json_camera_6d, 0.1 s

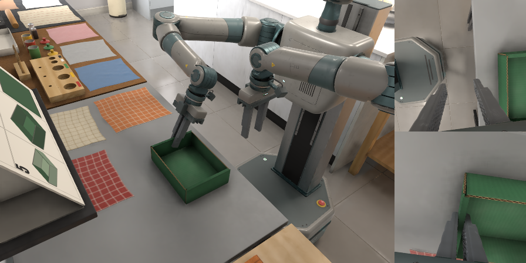R -82 40 1088, -40 84 37, 55 54 -63, 9. L 178 -4 996, -4 77 63, -79 36 -49, 51. Base. Camera 1549, 4 -77 -64
{"right": {"position": [-0.082, 0.040, 1.088], "rotation": [0.731, 0.045, 0.681, 0.553, 0.544, -0.630], "gripper": 0.009}, "left": {"position": [0.178, -0.004, 0.996], "rotation": [0.606, 0.522, -0.600, -0.794, 0.363, -0.487], "gripper": 0.051}, "base": [0.000, 0.000, 0.000]}

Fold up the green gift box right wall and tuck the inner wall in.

{"right": {"position": [-0.082, 0.040, 1.090], "rotation": [0.732, 0.044, 0.680, 0.553, 0.545, -0.630], "gripper": 0.024}, "left": {"position": [0.178, -0.004, 0.996], "rotation": [0.606, 0.522, -0.600, -0.794, 0.362, -0.487], "gripper": 0.051}, "base": [0.000, 0.000, 0.000]}
